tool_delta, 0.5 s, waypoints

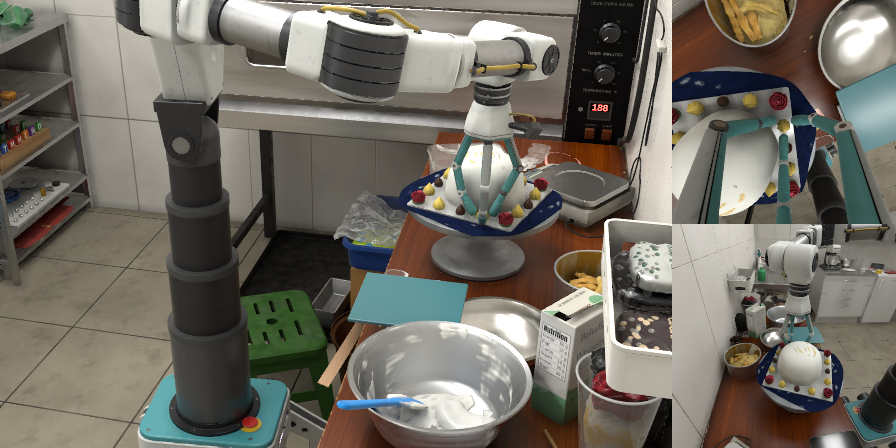R 250 680 1365, 0 100 0, -94 0 -34, 26, tips 0 -20 200, 16 9 200, -17 9 200. Base. Camera 1628, 0 46 89, 100 1 0

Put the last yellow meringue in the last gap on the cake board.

R510505435500500500501t500500500i501500500m500500500 B500501500
